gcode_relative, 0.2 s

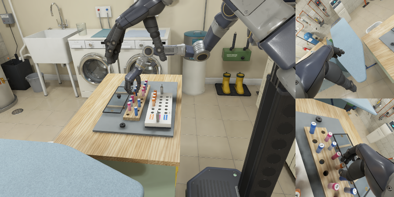R 575 -180 78, 0 1 -100, 77 64 0, 21, tips 15 29 124, 24 64 126, 6 65 125, -10 40 66, -22 39 59. L 420 361 471, 0 0 -100, -100 0 0, 96, tips 15 12 123, 21 -106 124, 4 -106 125, -13 -107 122, -28 -104 102. Base. Camera 321 816 627, 15 -85 -50, -99 -15 -5

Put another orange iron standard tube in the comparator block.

T1 G91 G1 X-0.4 Y0.3 Z-1.8 A0.0 B0.0 C0.0 S20.6
